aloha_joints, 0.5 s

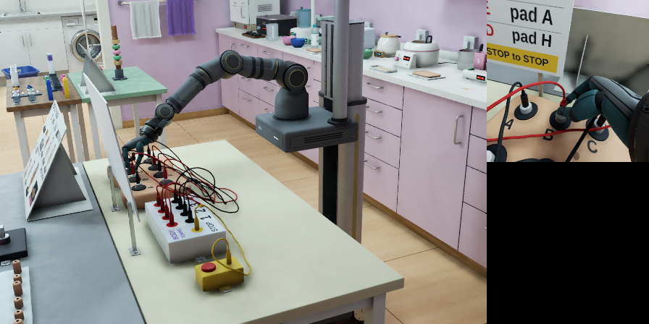R joints 2 68 26 57 15 6 3, 719 206 853, 17 59 -79, 98 -15 10, 0, tips 14 32 104, 13 49 106, 6 38 53. Torso joints 520. Base. Camera 964 1898 1456, -32 -88 -34, -93 36 -4
[0.037, 1.189, 0.447, 0.997, 0.255, 0.106, 0.050, 0.00, 0.014, 0.032, 0.104, 0.013, 0.049, 0.106, 0.006, 0.038, 0.053, 0.520, 0.000, 0.000, 0.000]

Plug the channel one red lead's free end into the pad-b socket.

[0.039, 1.220, 0.459, 0.986, 0.248, 0.093, 0.038, 0.00, 0.016, 0.058, 0.091, 0.019, 0.020, 0.091, 0.006, 0.038, 0.053, 0.520, 0.000, 0.000, 0.000]
